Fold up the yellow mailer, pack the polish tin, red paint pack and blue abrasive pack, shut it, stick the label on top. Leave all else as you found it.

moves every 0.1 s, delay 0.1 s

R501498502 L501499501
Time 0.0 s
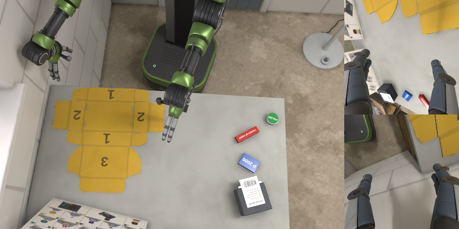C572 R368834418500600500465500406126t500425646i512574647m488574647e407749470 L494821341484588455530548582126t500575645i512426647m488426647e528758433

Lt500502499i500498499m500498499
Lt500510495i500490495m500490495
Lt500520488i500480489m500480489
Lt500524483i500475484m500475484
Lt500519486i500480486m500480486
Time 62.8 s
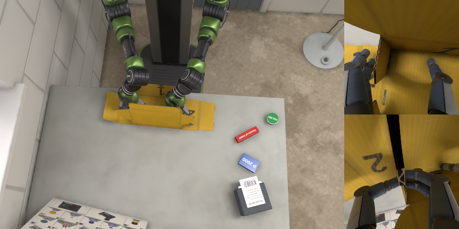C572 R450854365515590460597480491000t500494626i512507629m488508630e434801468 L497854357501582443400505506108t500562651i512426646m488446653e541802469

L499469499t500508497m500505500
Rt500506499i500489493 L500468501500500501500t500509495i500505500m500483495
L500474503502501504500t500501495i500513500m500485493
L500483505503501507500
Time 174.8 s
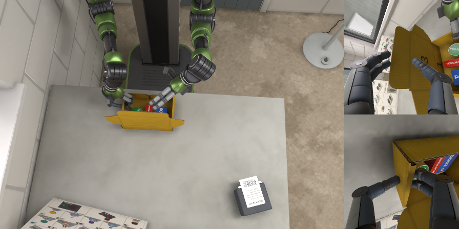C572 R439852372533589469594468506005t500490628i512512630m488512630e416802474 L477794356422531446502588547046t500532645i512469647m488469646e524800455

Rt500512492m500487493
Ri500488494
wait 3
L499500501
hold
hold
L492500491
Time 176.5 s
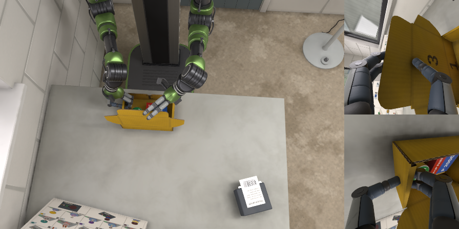C572 R439852372532589469595468506004t500490627i512512630m488511630e416802474 L471802348424518438501596527047t500532645i512465647m488469646e524801460

L500510515450498502500i500504500
L501512514451502502500t500502501i500506500
L502514512453504501500i500506499
Rt500511494i500487493 L503518509457505499500t500503501i500506499
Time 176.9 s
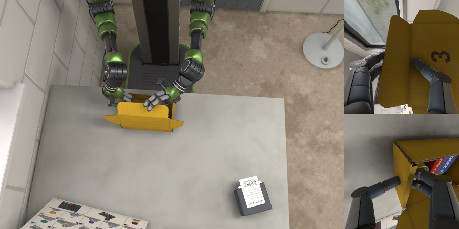C572 R439852372532589469595468506004t500490627i512512630m488511630e416802473 L471804353423480440497596472046t500530645i512466647m488469646e526802477

L503522507461506498500i500506499
L503526505468506497500t500505501
L503529502478504497500t500506501i500506499
L503530501489501498500t500506501
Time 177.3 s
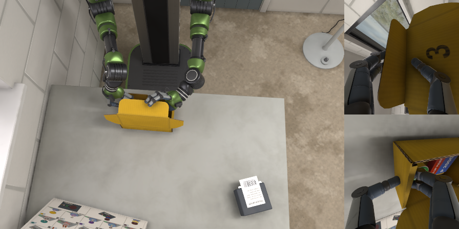C572 R439852372532589469595468506004t500490627i512512630m488511630e416802473 L471811355418462457496578438045t500530645i512466647m488469646e526802474

L502529500501498500500t500507501i500507498
L501526499509496502500t500507501i500507498
L499519499511497502500t500507501i500508498
L499508500506498501500
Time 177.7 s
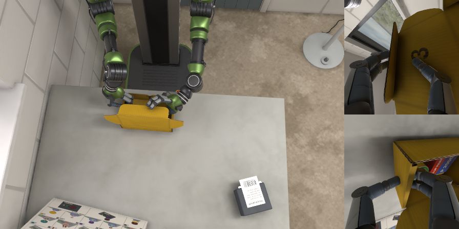C572 R439852372532590469595468506004t500490627i512512630m488511630e416802473 L472820355420463453497581442049t500534646i512468646m488468647e526802474

L500491501496501499500t500503500
L500477503492503498500t500497499
L499467503500501500500t500496499
L500464505513497502500t500496499i500502500
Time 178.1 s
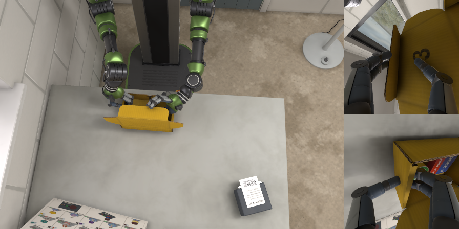C572 R439852372532590469595468506004t500490627i512512630m488511630e416802473 L472815355419463455497579439048t500535646i512471646m488468647e526802475

L509469518519495503500
Rt500510495i500487492m500487493 L520478534518495502500i500501500
L529486547516496501500i500499500
L530489550514497501500i500497500
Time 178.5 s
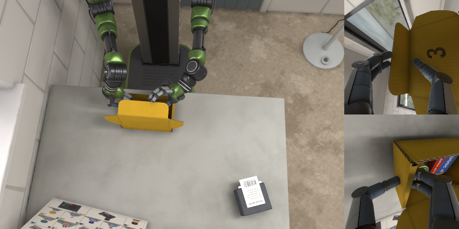C572 R439852372532589469595468506004t500490627i512512630m488511630e416802474 L477807364422472444498591458045t500533645i512472646m488468646e526800489

L521492537509498501500i500496501
L510495520
L502498506501500500500
hold
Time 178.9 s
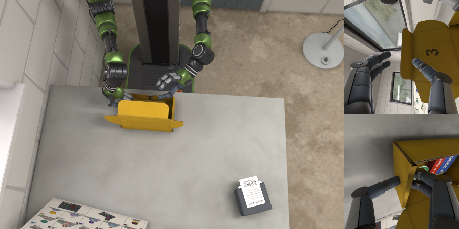C572 R439852372532589469595468506004t500490627i512512630m488511630e416802473 L483805373424476440498594465047t500533645i512469647m488468646e525798499

L500500500
hold
R499501501
R499500501t500508496i500489493m500490494
Rt500503499i500495498m500496498
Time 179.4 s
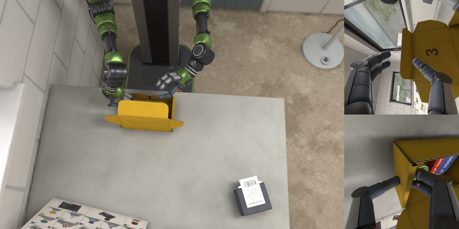C572 R439852372532590469595468506004t500490627i512512630m488511630e416802473 L483805373424477440498594465047t500533645i512469647m488468646e525798499

Rt500499500i500501500m500501500
Rt500498500i500502500m500502500
Rt500497500i500503500m500503500
Rt500496500i500504500m500503500
Rt500493501i500505500m500505500
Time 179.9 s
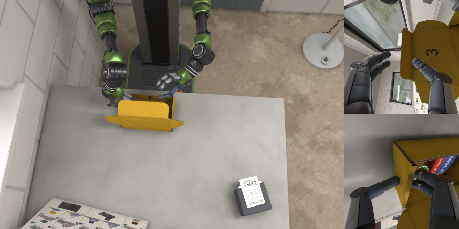C572 R439852372532589469594468506010t500487627i512515630m488514630e416802474 L483805373424477440498594465047t500533645i512469647m488468647e525798499

hold
Rt500496501i500502500
Rt500498501
R500497501t500499501
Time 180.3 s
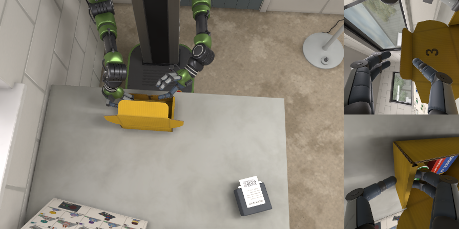C572 R438852372533589469594468506020t500481629i512519630m488518630e416802474 L483805373424477440498594465047t500533645i512469647m488468646e525798499

R500486501
R500472501
R500460501
R500458501
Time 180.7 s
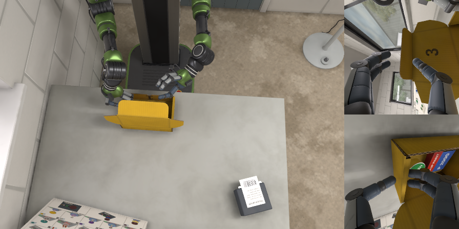C572 R438845372533589469594468506021t500481629i512519630m488518630e416802473 L483805373424477440498594465047t500533645i512469647m488468646e525798499

R500469501
R500483501
hold
hold
